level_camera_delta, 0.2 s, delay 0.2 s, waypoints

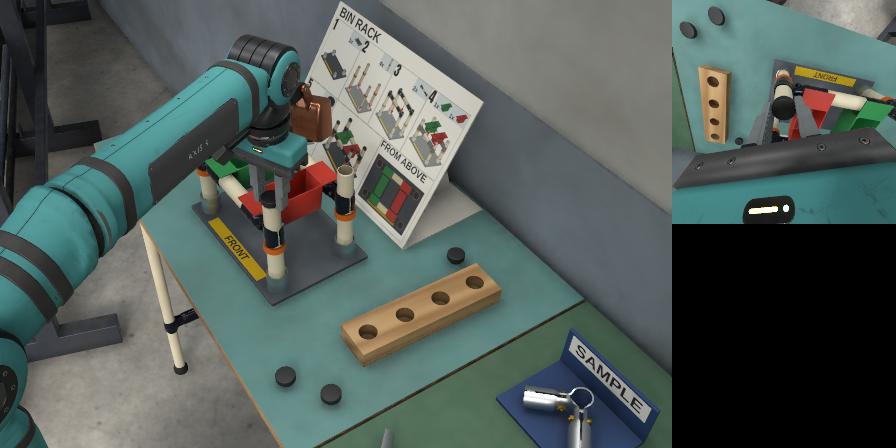R -103 786 884, -1 100 -1, -86 -1 51, 30. Camera 1798, 0 69 72, 100 0 0

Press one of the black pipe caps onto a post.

R500512499500501499470
